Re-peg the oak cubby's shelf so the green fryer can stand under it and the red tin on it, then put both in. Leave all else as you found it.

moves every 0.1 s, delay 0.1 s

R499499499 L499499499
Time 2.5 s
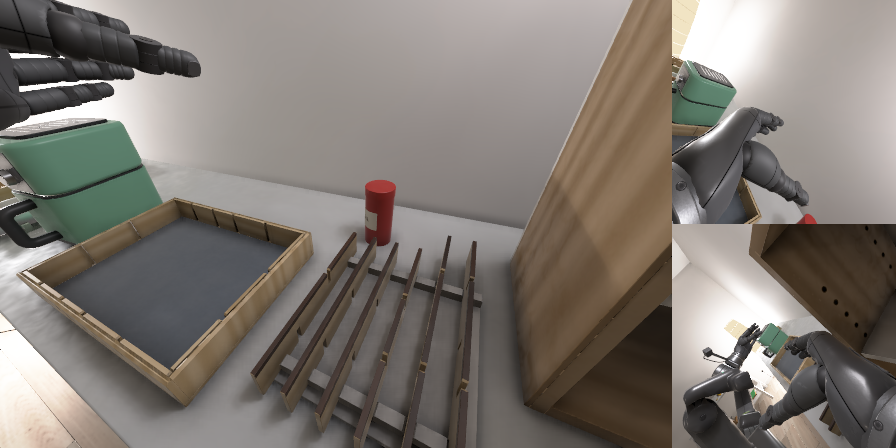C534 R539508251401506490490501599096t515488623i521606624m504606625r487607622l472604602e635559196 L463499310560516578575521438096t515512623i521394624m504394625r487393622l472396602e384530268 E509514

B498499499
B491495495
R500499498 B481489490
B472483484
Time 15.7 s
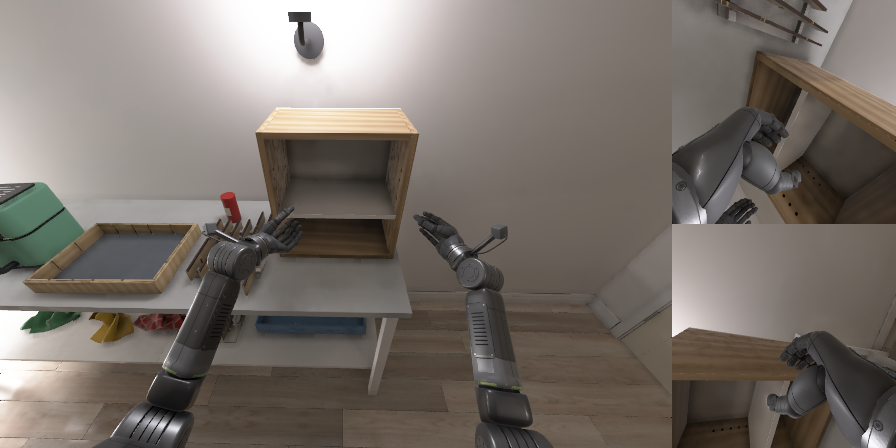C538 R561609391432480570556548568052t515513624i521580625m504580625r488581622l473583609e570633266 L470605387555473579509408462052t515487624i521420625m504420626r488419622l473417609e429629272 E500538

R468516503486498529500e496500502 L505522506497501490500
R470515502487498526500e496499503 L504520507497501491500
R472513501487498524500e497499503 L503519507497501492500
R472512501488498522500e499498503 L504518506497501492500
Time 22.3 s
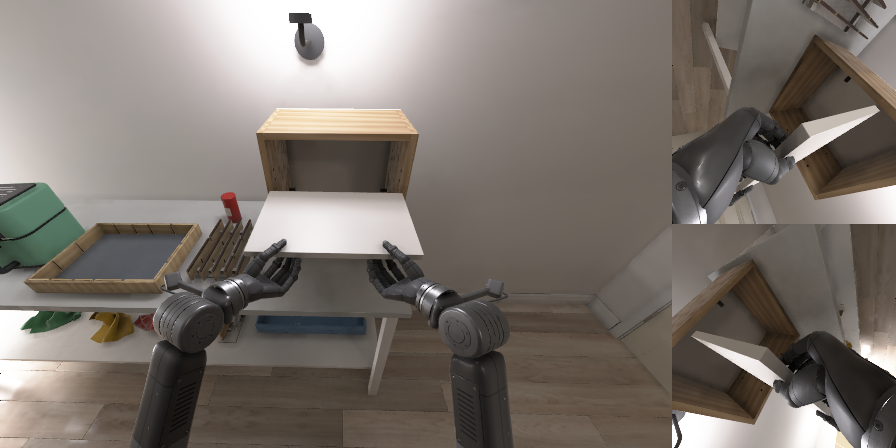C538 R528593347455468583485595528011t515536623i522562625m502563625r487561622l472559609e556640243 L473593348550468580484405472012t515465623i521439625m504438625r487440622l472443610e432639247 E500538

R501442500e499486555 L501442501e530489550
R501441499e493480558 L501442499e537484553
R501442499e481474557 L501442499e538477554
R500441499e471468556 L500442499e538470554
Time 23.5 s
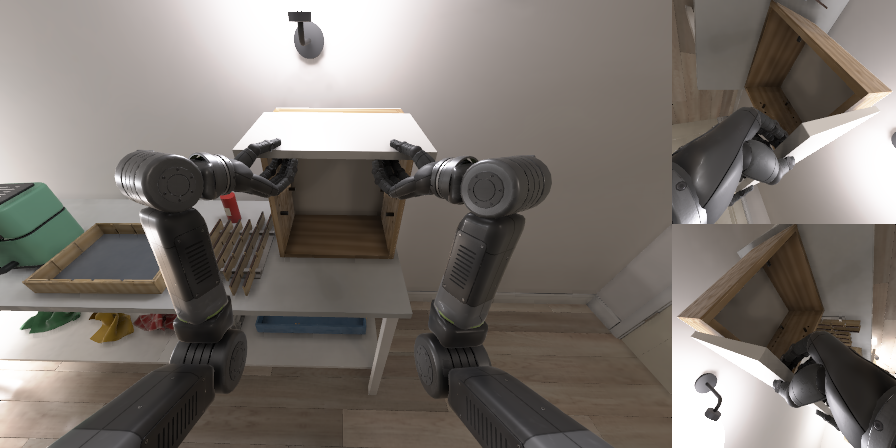C539 R529549367455468584485595528011t516536623i521561625m507562625r488561622l472559609e549612294 L474548368550468580484405472011t515465623i521439625m504438625r487440622l472443610e449612296 E500538

R502497551e513487511 L502497551e499486511
R502497550e506485512 L502497550e502484511
R501499543 L502499543e502486509
R501502534 L502503534
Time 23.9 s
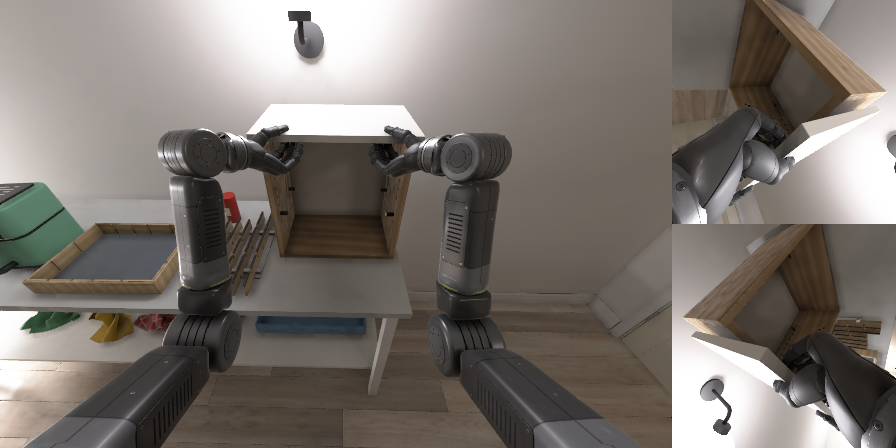C539 R529549387455468584485595529011t515536623i521562625m505562625r487561622l472559609e555606299 L474548389550468580484405472012t515465623i521439625m504438625r487439622l472443610e446605301 E500538

R501506520 L501507521
R500509508 L501510508
R500508500 L500508500
hold
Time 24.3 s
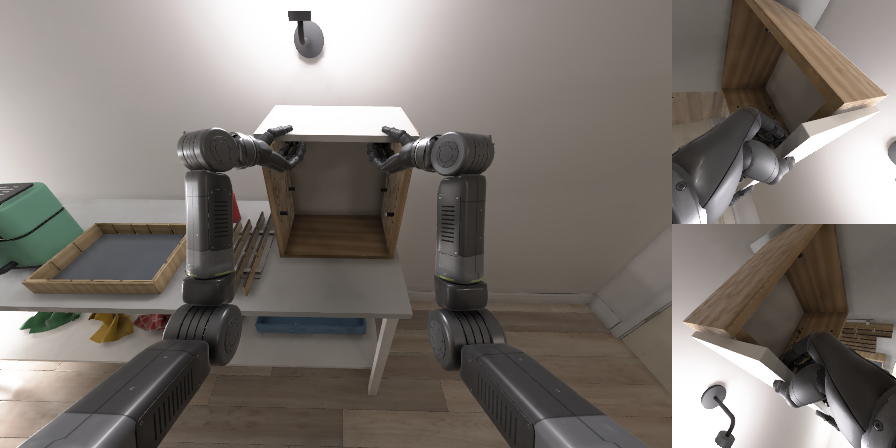C539 R530552395455468583485595529011t515536623i521561625m505562625r487561622l472559609e555604300 L474552397550468580484405472011t515465623i521439625m504438625r487440622l472443610e447602302 E500538

R500500498 L500499498
hold
hold
R500498499500500500500
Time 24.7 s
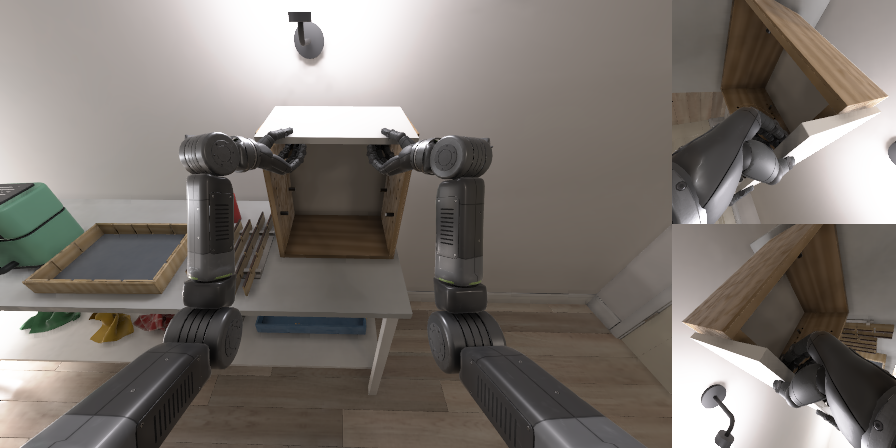C539 R530553396455467583485594529011t515536623i521561625m505562625r487561622l472559609e555605300 L474552397550467580484406472011t515465623i521439625m504438625r487439622l472443610e447604302 E500538

hold
hold
hold
R500499499t507544474i499471486m500484492 L500500498t507456473i498531484m501516492
Rt503522491i500486495m500492497r500496498 Lt503478491i499515495m500507497r501504499
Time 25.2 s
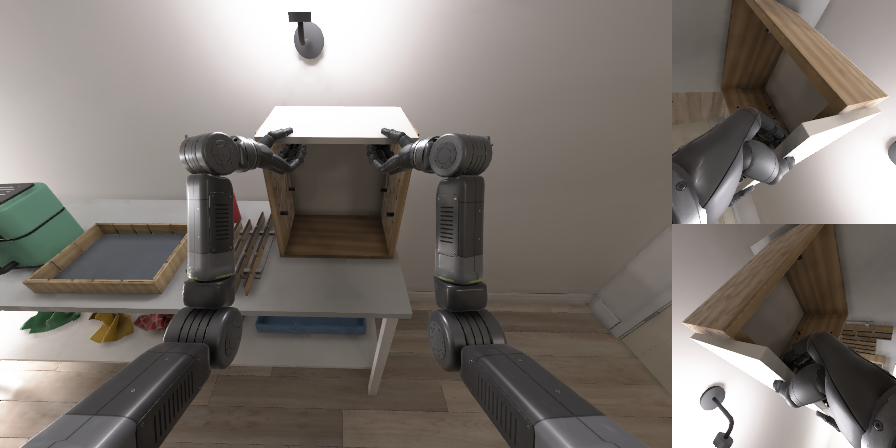C539 R530553396455468584486595529011t515536623i521561625m505562625r487561622l472559609e555604301 L474552397550467580484406472011t515465623i521440625m504438625r487440622l472443610e447604302 E500538

R500499498t500499500i500501500m501500500r500501500 Lt500501500i500499500m500499500r500499500
Rm500501500l500501500 Ll500499500
Rt500499500i499502500m500502500r500502500l500502500 L500500499t500501500i500498500m500498500r500498500l500498500
Rt500500499i500502500m500503500r500503500l500503500 Lt500500499i500498500m500497500r500497500l500497500
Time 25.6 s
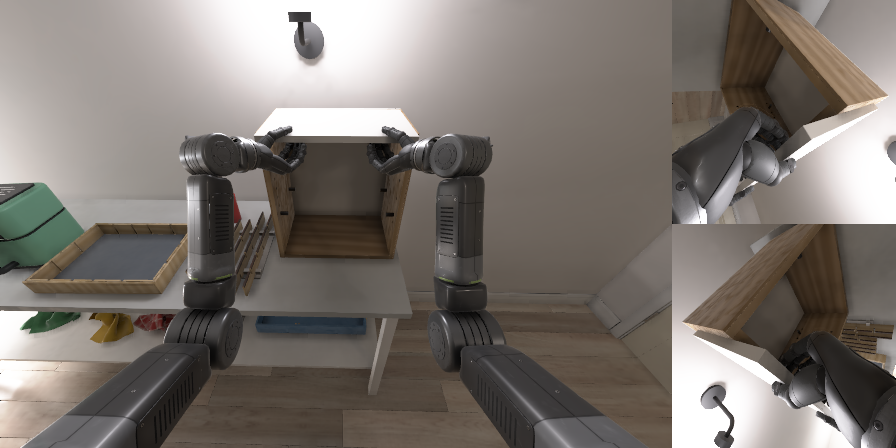C539 R530553396455468583486595529016t515532624i521563625m505563625r487562621l472560609e555605301 L474552397550466580483406471016t515469624i521438626m504438625r487439622l472443610e447604302 E500538

Rt500498499i500504500m500504500r500504500l500505500 Lt500501499i500496500m500496500r500496500l500495500
Rt500490500i500509500m500510500r500509500l500511500 Lt500509500i500491500m500491500r500490500l500489500
Rt500483500i500512500m499513500r500512500l499513501 Lt500515501i500488500m500487501r500487500l500485500
Rt500487501i500509500m499509501l500513500 Lm500491501l501487500
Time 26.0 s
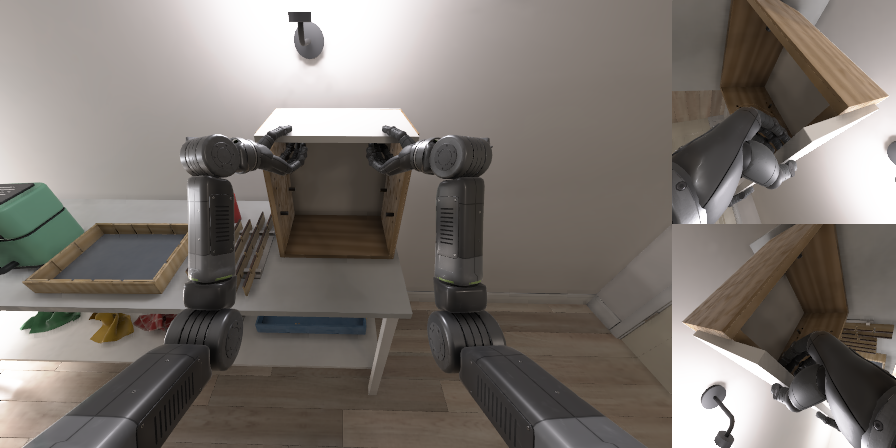C539 R530553396455467583485595529029t515526624i521570625m505571625r487569621l472568609e555605301 L474553397550466580482406471029t515474624i521431626m504430625r487431622l472434610e447604301 E500538

Rt500494501m499503501 Lt500506500m500496500l500490499
hold
Rt500501500m500499500 Lt500499500
Ll500499500
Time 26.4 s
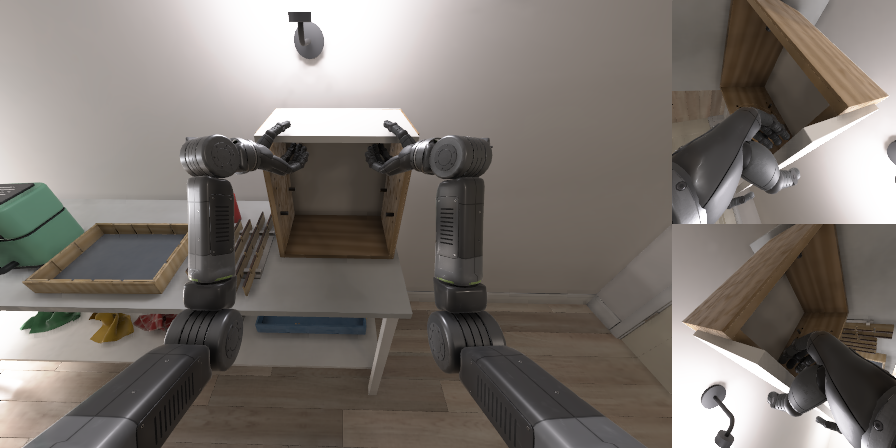C539 R530553396455467583485594529045t515517625i521576625m504576626r487576621l472578609e555605301 L474553397550466580482406471044t515483624i521424626m504424625r487423622l472421609e447604301 E500538

hold
R500499493501500501500 L500499492
R500500484 L500499484
R499500472501499501500 L499499472
R499499461 L499498462
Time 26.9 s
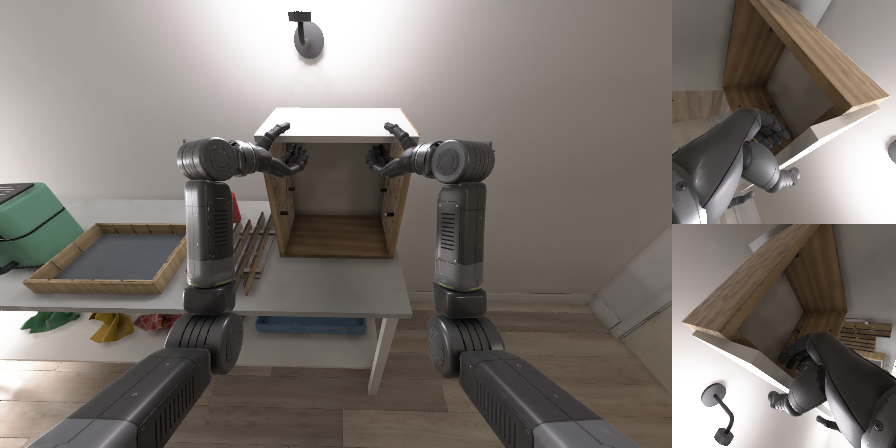C539 R530553392456466583484594530044t515517624i521576625m504576626r487577621l472578609e555607299 L474553393550466580482406471044t515483624i521424626m504424625r487423622l472421609e447606300 E500538

R499503459502499496500 L499502459502500504500
R500509464505498490500e513520483 L499508463505501510500
R501514471507497485500 L499513470508503515500
R502516476508497483500 L499515475509503516500e478519481
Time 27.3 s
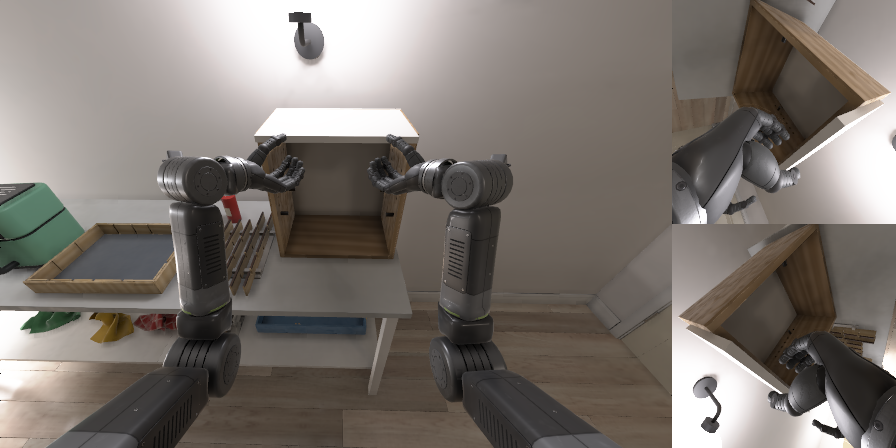C538 R529555378451466581491594534044t515517624i521576625m504576626r487577621l472578609e556614294 L474555379553467578490406467044t515483624i521424626m504424625r487423622l472421609e446613295 E500538

R502515478509496483500 L499515477509503516500
R502515479509496484500 L499515477509503516500
R502515478508496484500 L499515477509503517500
R501514478508497484500 L499514478509503516500
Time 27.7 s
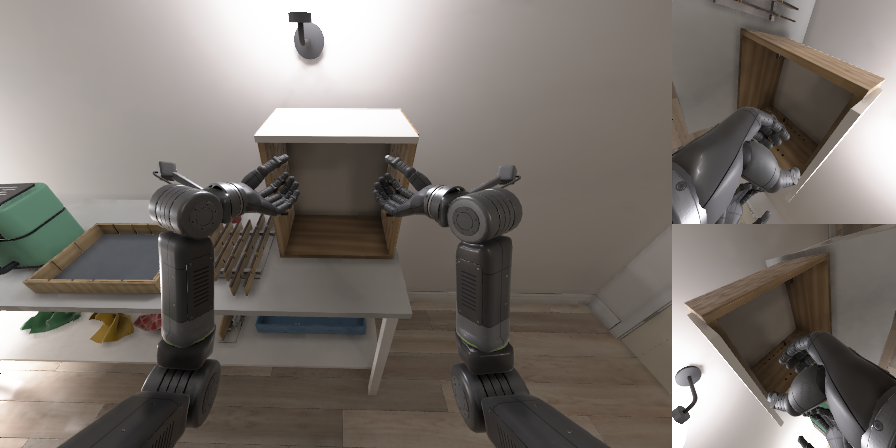C538 R530562369440470574510589544044t515517624i521576625m504576626r487577621l472578609e564621286 L474562370563471572509411456044t515483624i521424626m504424625r487423622l472421609e438620288 E500538

R501514479508497483500 L498514478509503516500
R501515479508497483500 L499515478508503517500
R502514479508496483500e526508479 L499514478508503517500
R502514478508496483500e527507477 L499514478509503516500
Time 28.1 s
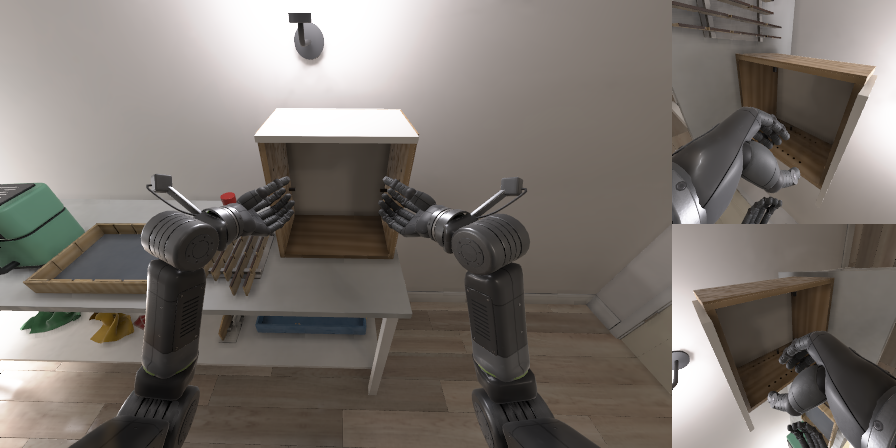C538 R530569361431477569528579554044t515517624i521576625m504576626r487577621l472578609e572625279 L474568361572478566526421445044t515483624i521424626m504424625r487423622l472421609e430625280 E500538

R502514478509497483500e526506476 L499514477509503516500
R501514478509497484500 L499514477509502516500
R501514478509496484500 L499514477509502516500
R501514479508496484500 L499514478509503516500
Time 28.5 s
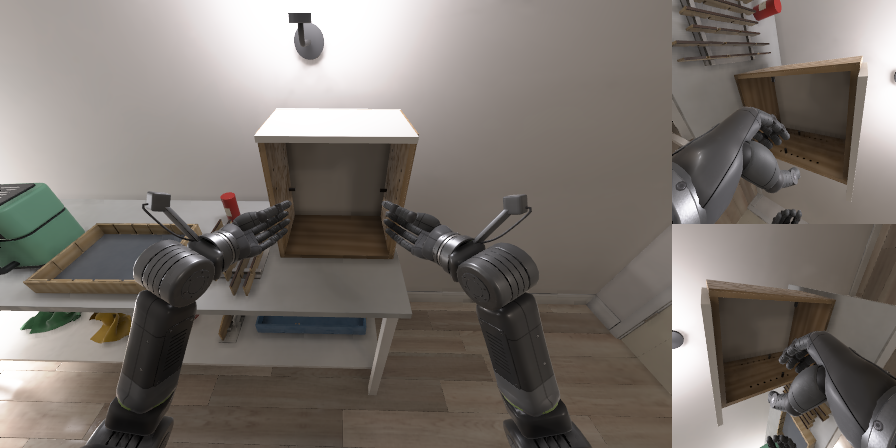C538 R530575352424486563541564564044t515517624i521576625m504576626r487577621l472578609e582628269 L473575353578487562541435435044t515483624i521424626m504424625r487423622l472421609e422628271 E500538

R501514480508497484500 L500514479508503516500e477501476
R501512482507497486500 L500512481507502514500e479500479
R500509486506498488500 L499510485506502511500
R500507489504498491500 L500507489505502508500
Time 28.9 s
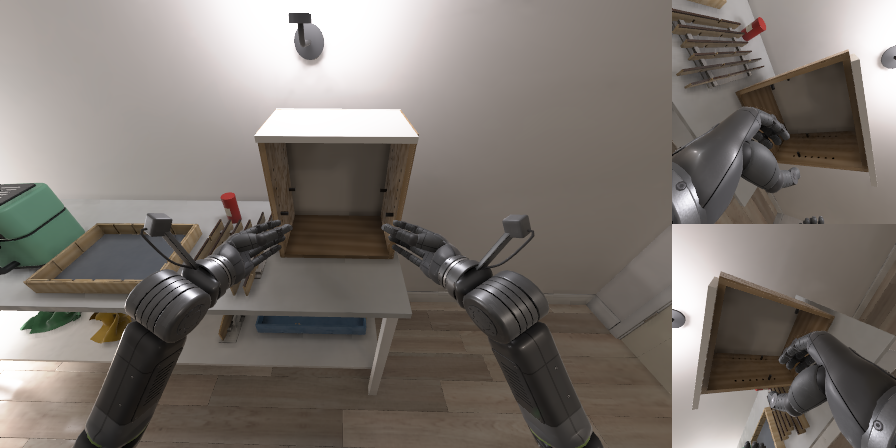C538 R530581345419496559550548572044t515517624i521576625m504576626r487577621l472578609e590629260 L474580345581497558550452428044t515483624i521424626m504424625r487423622l472421609e413629261 E500538

R500504494502499495500 L500504494503501505500
hold
R500500500
hold
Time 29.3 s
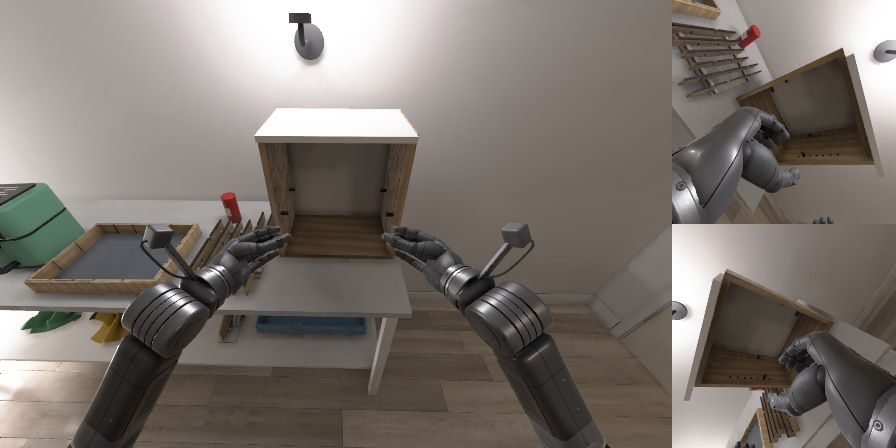C538 R530582342418500557552542574044t515517624i521576625m504576626r487577621l472578609e593629256 L473582342582500557552458425044t515483624i521424626m504424625r487423622l472421609e410629257 E500538

L500500500
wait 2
R501501501 L500500501
L499501501
hold
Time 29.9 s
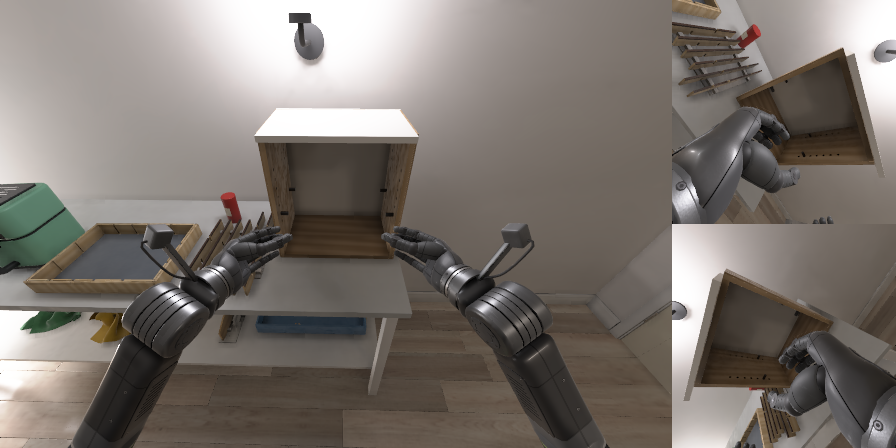C538 R530583342418500558552542574044t515517624i521576625m504576626r487577621l472578609e593629256 L473582342582500557552458425044t515483624i521424626m504424625r487423622l472421609e410629257 E500538

hold
L500500500
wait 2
Rt500496501i500505501m500495497r500498500
Rt500487501i498515501m501479485r501485494l501493500
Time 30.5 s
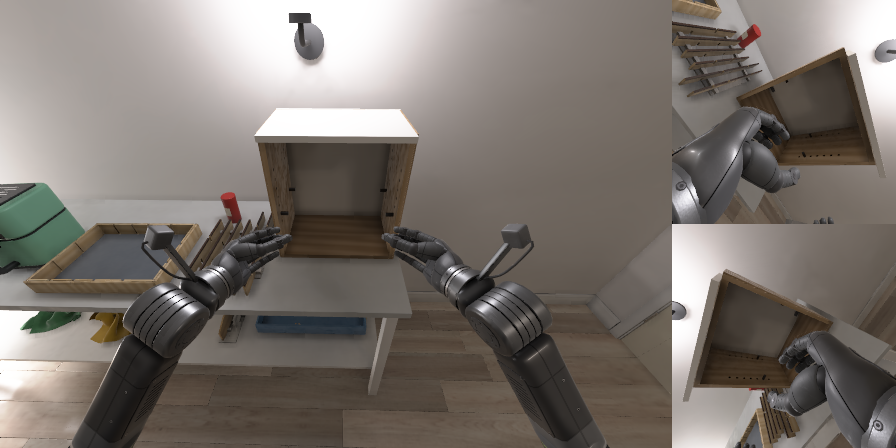C538 R530583343418500558552543574044t515517624i521576625m504576626r487577621l472578609e593629256 L473583342582500557552458425044t515483624i521424626m504424625r487423622l472421609e410630257 E500538

Rt500478500i496524499m501472469r501470476l504475491
Rt500476498i495523497m502475456r502468457l507462470 L500499500
Rt500483497m501489469r504480457l505470456
Rm501496485r502494470l504487464
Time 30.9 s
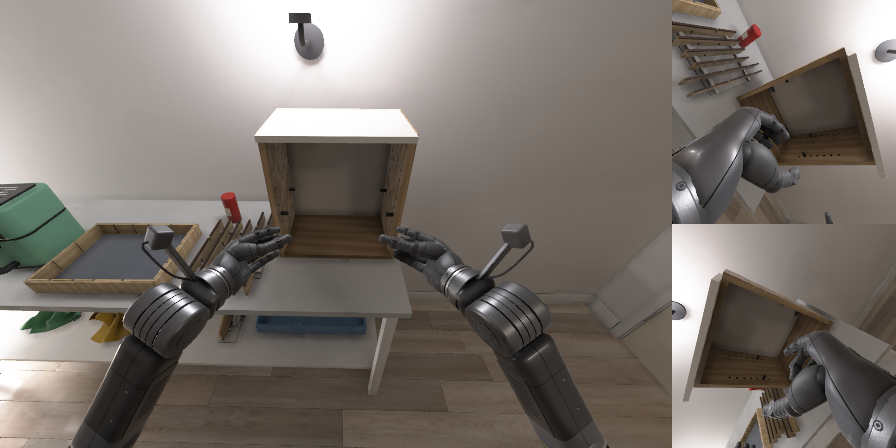C538 R530583343418500558552543574062t515496625i517600625m505547594r489546597l475551598e593629256 L473583342582500557552458425044t515483624i521424626m504424625r487423622l472421609e410630257 E500538

Rt500497499m500499494l500499481
Rm500500495r500500495l501501493
hold
B503500503
